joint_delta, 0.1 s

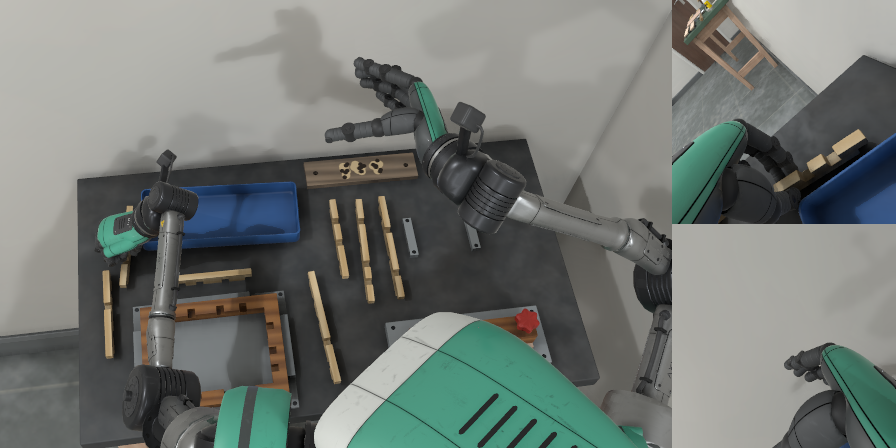R joints 103 24 -58 113 -127 72 -43, 437 125 608, 23 94 -25, 97 -25 -7, 96, tips 15 -12 123, 21 106 124, 4 106 125, -13 107 122, -28 104 102. L joints 31 28 -7 70 -9 -97 88, 506 491 22, 0 -1 -100, 10 -99 0, 10, tips 15 -35 125, 24 -60 126, 6 -61 125, -10 -40 66, -22 -39 59. Torso joints 301. Base. Camera -225 154 1459, 50 -2 -87, 7 -100 6

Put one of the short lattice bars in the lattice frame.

R500500500499500500500500 L500500500501500500500498t500501500i500501500m500504501r499500500l500500500 B500500500
